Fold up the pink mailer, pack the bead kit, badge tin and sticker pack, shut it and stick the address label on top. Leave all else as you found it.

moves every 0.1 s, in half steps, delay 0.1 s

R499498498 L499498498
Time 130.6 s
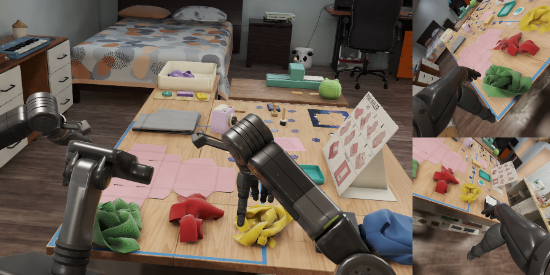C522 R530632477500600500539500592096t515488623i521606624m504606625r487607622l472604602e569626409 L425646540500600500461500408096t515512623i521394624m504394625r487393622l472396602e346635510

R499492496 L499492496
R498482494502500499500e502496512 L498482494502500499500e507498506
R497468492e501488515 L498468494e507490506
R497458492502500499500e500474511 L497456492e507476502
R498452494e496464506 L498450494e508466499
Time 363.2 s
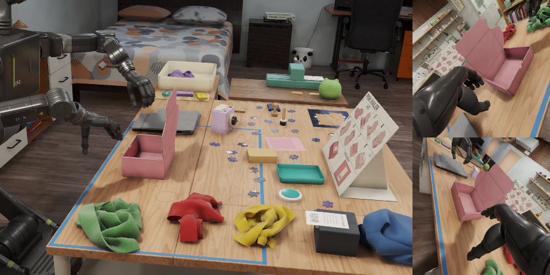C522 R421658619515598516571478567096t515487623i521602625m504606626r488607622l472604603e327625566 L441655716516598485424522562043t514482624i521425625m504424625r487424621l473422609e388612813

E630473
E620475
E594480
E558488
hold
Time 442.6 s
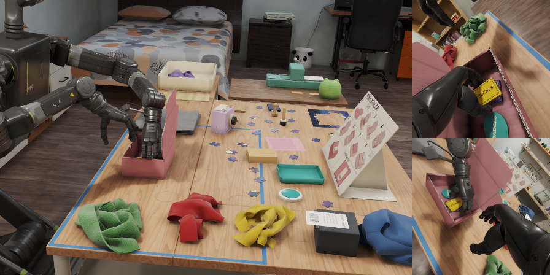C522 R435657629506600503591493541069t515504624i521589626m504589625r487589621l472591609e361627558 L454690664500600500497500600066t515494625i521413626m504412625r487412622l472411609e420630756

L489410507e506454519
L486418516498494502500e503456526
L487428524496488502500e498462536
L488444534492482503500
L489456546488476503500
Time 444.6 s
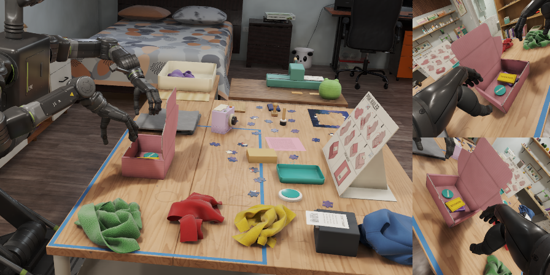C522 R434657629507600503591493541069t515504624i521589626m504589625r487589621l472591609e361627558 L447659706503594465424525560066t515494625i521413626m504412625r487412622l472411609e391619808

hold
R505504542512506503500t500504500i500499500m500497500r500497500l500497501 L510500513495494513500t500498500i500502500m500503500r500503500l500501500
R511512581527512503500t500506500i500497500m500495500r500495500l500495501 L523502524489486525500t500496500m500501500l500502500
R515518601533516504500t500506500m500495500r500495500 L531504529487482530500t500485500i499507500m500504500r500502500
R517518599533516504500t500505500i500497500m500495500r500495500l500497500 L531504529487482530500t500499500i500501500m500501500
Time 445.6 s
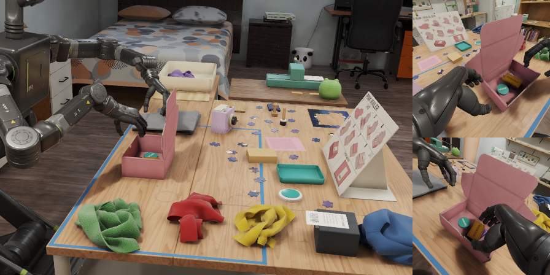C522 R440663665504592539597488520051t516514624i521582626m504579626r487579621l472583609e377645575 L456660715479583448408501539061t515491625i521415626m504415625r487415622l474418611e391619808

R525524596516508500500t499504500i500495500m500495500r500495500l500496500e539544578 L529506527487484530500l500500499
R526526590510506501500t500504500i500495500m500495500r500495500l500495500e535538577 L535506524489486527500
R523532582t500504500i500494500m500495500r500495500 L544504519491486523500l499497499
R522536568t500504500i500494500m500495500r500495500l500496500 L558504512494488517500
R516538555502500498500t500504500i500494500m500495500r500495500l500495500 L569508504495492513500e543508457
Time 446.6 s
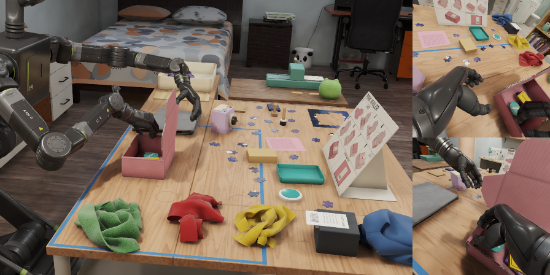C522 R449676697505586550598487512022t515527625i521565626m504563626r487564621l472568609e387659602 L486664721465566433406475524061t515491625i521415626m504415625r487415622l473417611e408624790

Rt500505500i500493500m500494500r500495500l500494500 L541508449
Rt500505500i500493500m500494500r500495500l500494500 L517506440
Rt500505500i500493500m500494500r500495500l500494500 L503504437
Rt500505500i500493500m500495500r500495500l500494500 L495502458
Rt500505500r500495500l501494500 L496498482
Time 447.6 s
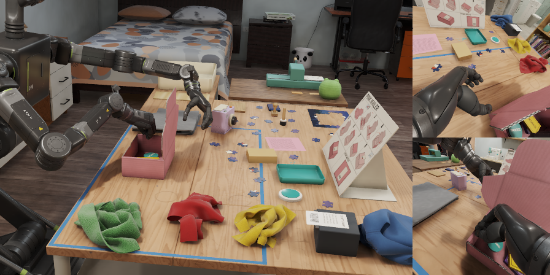C522 R449676697505586550598487512000t515539625i521550625m504551626r487551622l473553609e387659602 L496667706466566433406476524061t515491625i521415626m504415625r487415622l473417611e416625774

Rt501505499i500499500 L497496494
hold
hold
hold
hold
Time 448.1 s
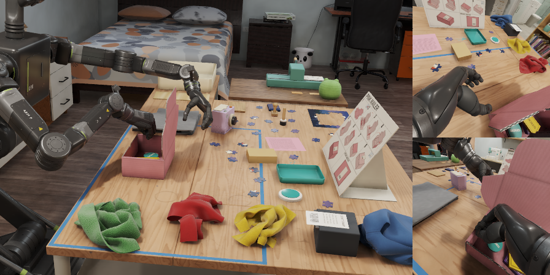C522 R449676697505586550598487512000t515540625i521550626m504550625r487551622l473553609e387659601 L496666706466566433406476524061t515491625i521415626m504415625r487415622l473417611e416625773

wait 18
R498504500 L490498501
R498512500 L482498502
R496518502 L478498504
R496516502t500503498i500499499 L480496502
R498518502 L486496502
R498524502t502516494i499492497m500496499
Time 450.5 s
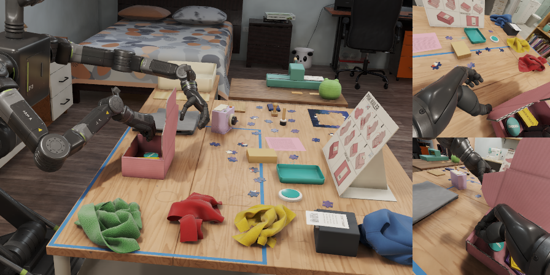C522 R449678697506586550598486512000t515540625i521550625m504550625r487551622l473553609e386660602 L492666706466566433406476523061t515491625i521415626m504415625r487415622l473417611e414625778

R496524502t505533484i498484492m500492496
Rt507540477i497481489m501490494
Rt506531484i498484492m501493496
Rt507534479i498479489m500490494
hold
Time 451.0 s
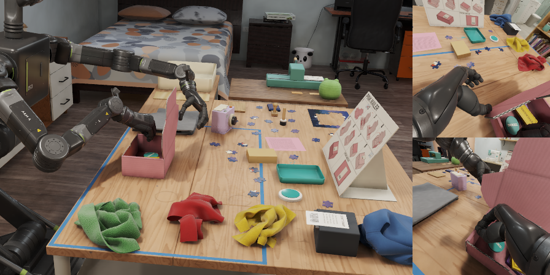C522 R450678698507585552598485512000t514546623i522550625m507550625r487551622l473553609e386661602 L491666706466566433406476524061t515491625i521415626m504415625r487415622l473417611e414625778

Rt506530482i498481490m500490495
Rt505520488i499486493m502494497 L502498502
Rt504512493i500491496m502496498
Rt503504497i501495498m502499499 L502498502
Rt503497500i504500500m501501500
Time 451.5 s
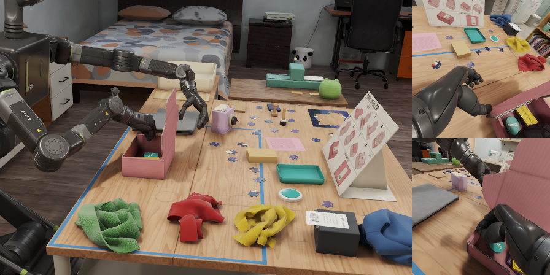C522 R449678698507585552598484512000t511546621i519550625m502549625r487551622l473553609e386661602 L492666707466566433406476524061t515491625i521415626m504415625r487415622l473417611e414625778

Rt501496501i501501501m500501501
hold
Rt500498500 L484498500
L460500501
L443504496e474494551
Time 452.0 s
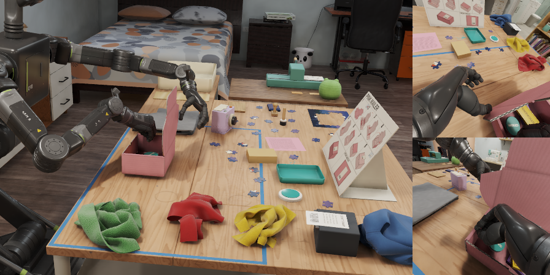C522 R450678698507585552598485512000t513542622i523549625m503551626r487551622l473553609e386661602 L491666706466566433406476524061t515491625i521415626m504415625r487415622l473417611e414625779

Ri499501500 L442502486
Rm501499499 L450500471t499501500
Rt501501500 L463496460
L474492451
L486488445t501504500
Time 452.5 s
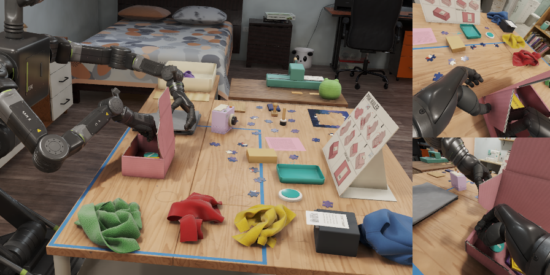C522 R450678697507585551598485512000t513541622i522548625m503550625r487551622l473553609e386661602 L479667701466567433406476523059t514489624i521415626m504415625r487415622l473417611e409624787

Rt501501500 L495484442t503504500
L504480443t504503500
L509482455t505502500e519486470
L505488477t506500500
Lt505498500
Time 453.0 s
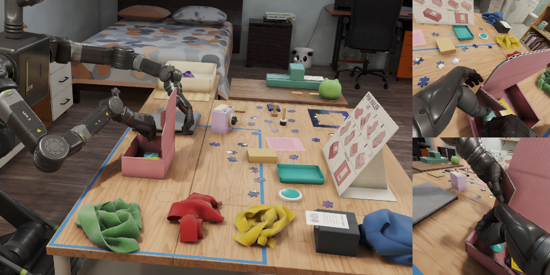C522 R450678697507585551598485512000t513541622i522549625m504550625r487551622l473553609e386661602 L478663688466566434406476524064t513494624i521415626m504415625r487415622l473417611e414622780

Lt505497500
Lt504496500
hold
hold
Rt501501500 Lt502496501
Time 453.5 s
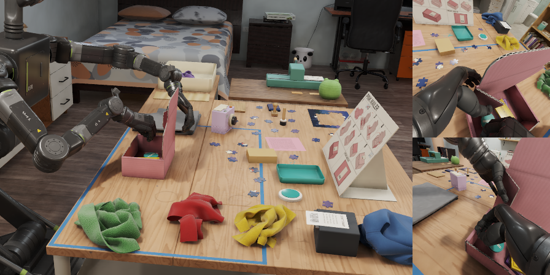C522 R450678697507585551598485512000t513541622i522549625m504550625r487551622l473553609e386661602 L478663687466566433406476524063t516493624i521415626m504415625r487415622l473417611e414621780

Lt500498501i500505500m500506500r500506500l499498498
L498500500t499498500i500511500m500511500r500511500l499504498
Ri500501501 Lt499500500i500511500m500512500r500512500
L496500500i500512500m500512500r500512500l500509499
Li500513500m500512500r500512500l500512500
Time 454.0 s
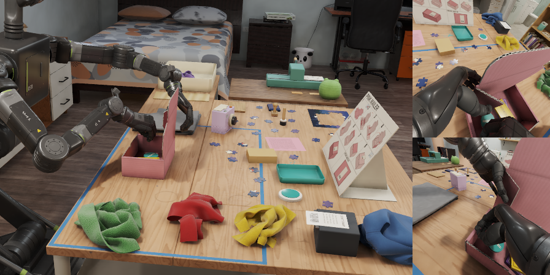C522 R450678697507585551598485512000t513542622i522549625m504550625r487551622l473553609e386661602 L478663687466566433406476524053t515493624i521424626m504425625r487424622l473420609e414621780

Li500513500m500512500r500512500l500513500
Lt500498500i500505500m500503500r500506500
Lt501487500i500502498m500499499
Lt502472497i499507496m500500498
Lt504458490i499515493m500506496
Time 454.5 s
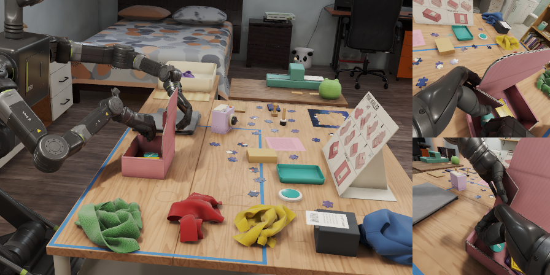C522 R450678697507585551598485512000t513541622i522548625m504550625r487551622l473553609e386661602 L477663688466566433406476524041t514492624i521438625m504436625r487437622l472434609e414621780

Lt503463489i499514494m500507497
Lt502474490i499516494m500512497r500501500l500502500
Rt501502500 Lt500492498i499514497m500509500r500507500l500508500
Lt499499501i500512498m500506501r500511500l500511500
L498500502t500494499i501512497
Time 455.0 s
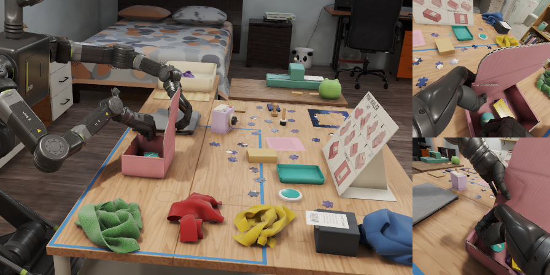C522 R450678698507585551598485512000t513542622i522549625m504550625r487551622l473553609e386661602 L477663687466566433406476523004t516465621i519446622m504445622r487439622l472437609e414621780

Lt501486495i501511495m500503499
Ri499500500 Li500509496m500501499
Lt501490496i500506497r501503499
Lt500498499i499502499m500501500r500501500
Lt500501500i499500500m500499500r500499500l500499500
Lt500502500i499499500r500498500l500498500
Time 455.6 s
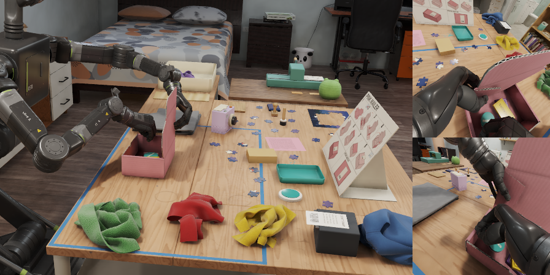C522 R449678698507585552598485512000t513542622i522549625m504551625r487551622l473553609e386661602 L477663688466566433406476523006t516469622i521449623m504447623r487447622l472446609e414621781

Lt500502500i500498500m500497500r500497500l500497500
Lt500502500i500497500m500497500r500497500l500496500
Lt500505501i500490501m500491501r500492500l500493500
Lt500512501i501480501m500485501r500486499l498483501
Lt500515501i501478502m500484502r500482499l500483501
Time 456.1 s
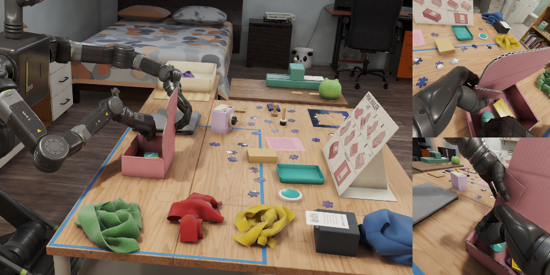C522 R450678698507585551598485512000t513542623i522549625m504551625r487551622l473553609e386661602 L477663688466566433406476524020t515476623i520442624m504440624r487440622l472439609e414621781

Ri500501500 Lt500514500i501486501m500487501
Lt500509500r500492500l501493499
hold
Lt501501500
Lt501498500
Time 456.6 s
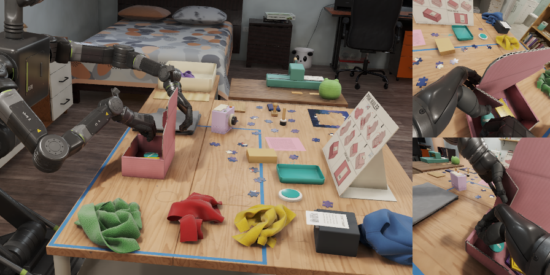C522 R450678698507585551598485512000t513542622i522549625m504551625r487551622l473553609e386661602 L477663688466566433406476524054t514493624i521424625m504425625r487424622l472422609e414621781

L500498504t501496500
Rt501501499 L501494524t501495500
L499490544t502495500
Rt501501500 L499488559t501495500
L497490563
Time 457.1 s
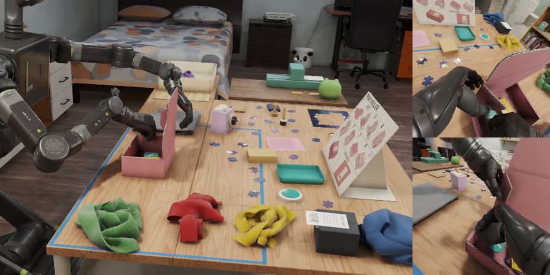C522 R450678698507585552598485512000t513542622i522549625m504551625r487551622l473553609e386661602 L477662694466566433406476523049t515489624i521424625m504425625r487424622l472422609e412621783

L489492564t500497500
L477492561500500500500t499497500
L459494551500500498500t499496500e458490555
L444494537501500494500e456482555
L432496524507498489500e452480556
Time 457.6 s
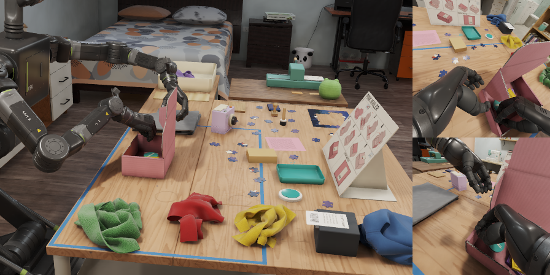C522 R450678698507585552598485512000t513542623i522549625m504551625r487551622l473553609e386661602 L471660709467567433405477523044t515484624i521424625m504425625r487424622l472422609e404621795

L429498510508498483500
L433498497509498477500
L435496491513496472500
L438496485515496468500
L446498482513496470500
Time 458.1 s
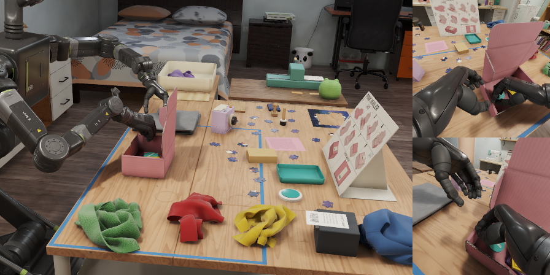C522 R450678698507585551598485512000t513542623i522550625m504551625r487551622l473553609e386661602 L454660710484578439402494518043t515483624i521424625m504425625r487424622l472422609e392616807

L468498487508498481500
hold
hold
hold
hold
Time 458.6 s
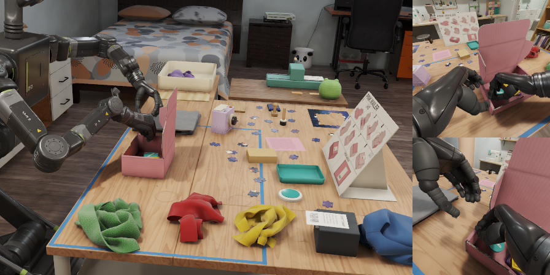C522 R450678698507585551598485512000t513542623i522550625m504551625r487551622l473553609e386661602 L448660708494582443402505517043t515483624i521424625m504425625r487424622l472422609e390617809

hold
Ri500499500 L502502498
hold
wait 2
R496518498t502502500 Lr500501500l500502500
R490490487t501498500i500503501m500503500r500504501l499504501 Lt500496500i500504500m500504500r500505500l500506500
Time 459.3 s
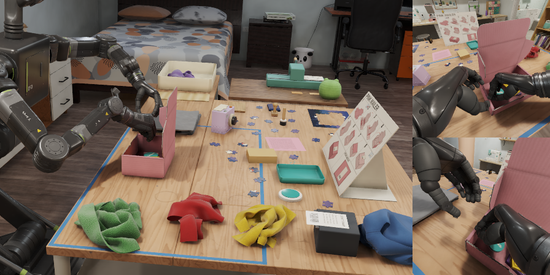C522 R449678698507585551598485512000t513542623i522549625m504551625r487551622l473553609e386661602 L449660708494582443402505517043t515483624i521424625m504425625r487424622l472422609e390617809

R484458470t501484502i500517503m500513501r500513502l496515502e507472471
R480436446t501470502i501530502m500529501r500524501l499527501 Lt500496500i500504500m500504500r500505500l500506500
R475438424500500502500t501469500i500533500m500525500r500526500l500527499 Lt500497500i500504500m500504500r500505500l500506500
R471454405502500504500t500479499i499521497r501518499 Lt500497500i500504500m500504500r500505500l500505500
R476466392505502506500t501491500i498510497m501510499r501511499l502510498 Lt500497500i500504500m500504500r500505500l500505500
